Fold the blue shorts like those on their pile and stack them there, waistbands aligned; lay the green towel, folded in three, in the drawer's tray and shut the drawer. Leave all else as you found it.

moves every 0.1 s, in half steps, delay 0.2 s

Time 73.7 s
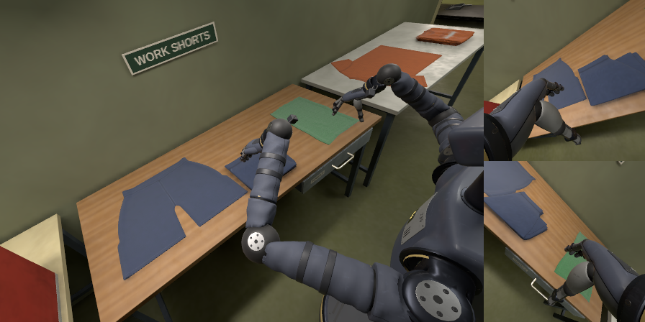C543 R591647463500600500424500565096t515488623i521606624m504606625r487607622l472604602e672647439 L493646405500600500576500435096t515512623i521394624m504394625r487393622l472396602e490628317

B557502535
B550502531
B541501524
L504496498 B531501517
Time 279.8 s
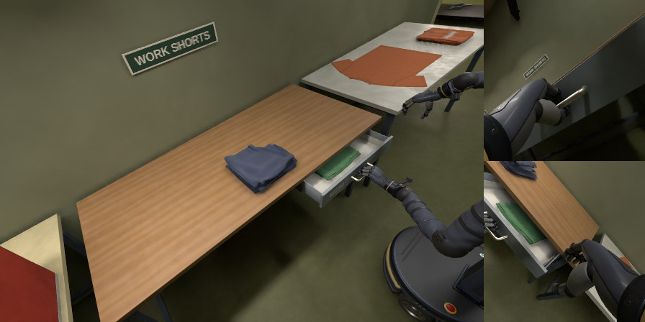C543 R694683495493600505417491556060t515509625i521585626m504585625r488585622l472587609e797648488 L629741459450556566533583455000t515456622i520448623m505452622r488449620l473446609e651707342

L470502540500498500500
L472502536
L476502533
L478502529
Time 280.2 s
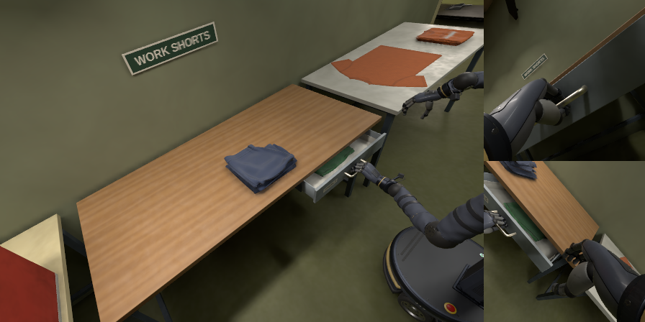C543 R694683495493600505417491556060t515509625i521585626m504585625r488585622l472587609e797648488 L623741467449555566533583456000t515455622i520448623m505452622r488449620l473446609e649706350

L480502525
L483502521
L487502517
hold
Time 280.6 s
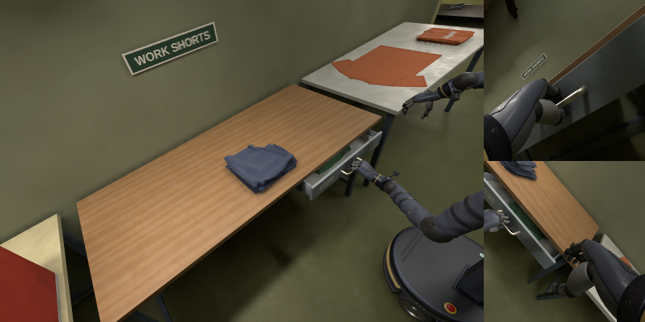C543 R694683495493600505417491556060t515509625i521585626m504585625r488585622l472587609e797648488 L620741471449555566533583456000t515455622i520448623m505452622r488449620l473446609e648706354

hold
hold
L491502511
L489502513
L487502515
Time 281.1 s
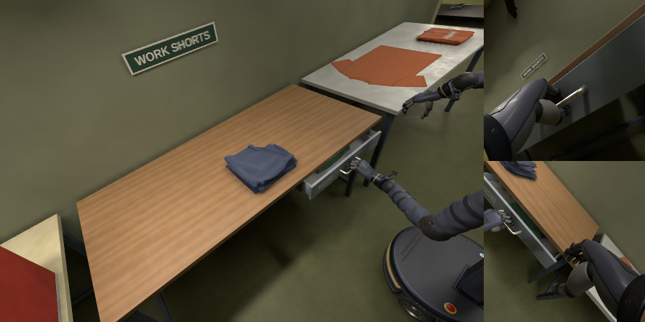C543 R694683495493600505417491556060t515509625i521585626m504585625r488585622l472587609e797648488 L619741472449555566533583456000t515455622i520448623m505452622r488449620l473446609e648706355

L487502517
L487502517
L487502517
L487502517
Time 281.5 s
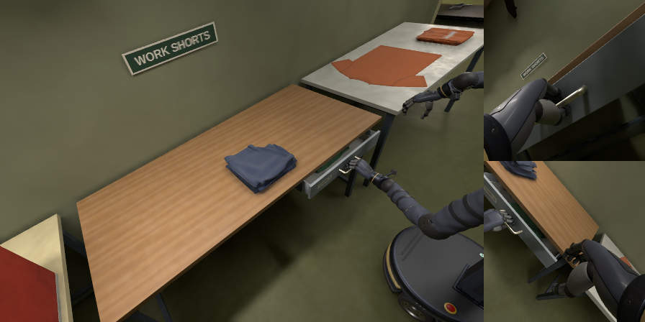C543 R694683495493600505417491556060t515509625i521585626m504585625r488585622l472587609e797648488 L618741474449555566533583456000t515455622i520448623m505452622r488449620l473446609e647705357

L487502517
L487502517
L487502517
L487502517
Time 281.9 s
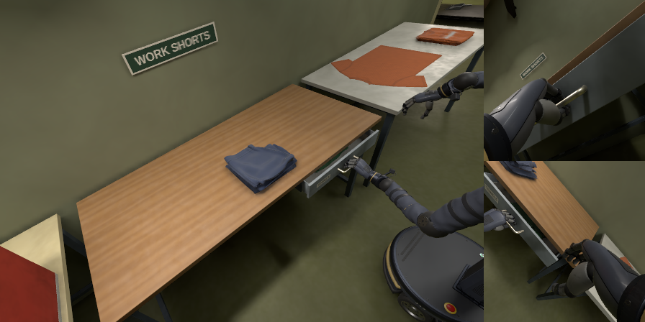C543 R694683495493600505417491556060t515509625i521585626m504585625r488585622l472587609e797648488 L617741475449555566533583456000t515455622i520448623m505452622r488449620l473446609e647705358

L487502517
L487502517
L487502517
L487502517
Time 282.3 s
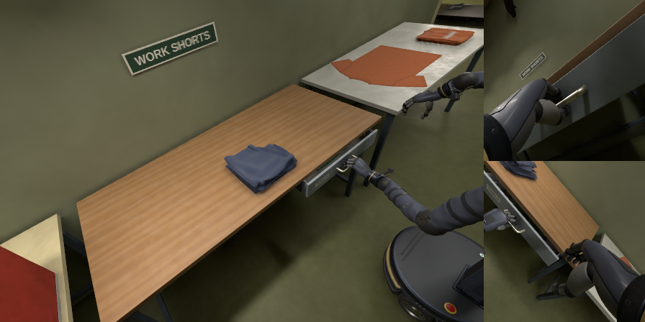C543 R694683495493600505417491556060t515509625i521585626m504585625r488585622l472587609e797648488 L616741477449555566533583456000t515455622i520448623m505452622r488449620l473446609e647705360

L487502517
L487502517
L487502517
L487502517
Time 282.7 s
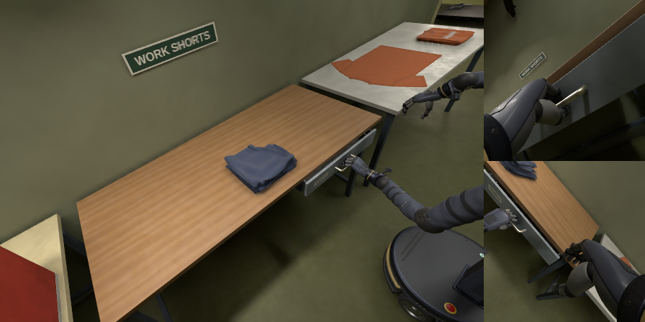C543 R694683495493600505417491556060t515509625i521585626m504585625r488585622l472587609e797648488 L615741478449555566533583456000t515455622i520448623m505452622r488449620l473446609e646704362

L487502517
L487502517
L487502517
L487502517
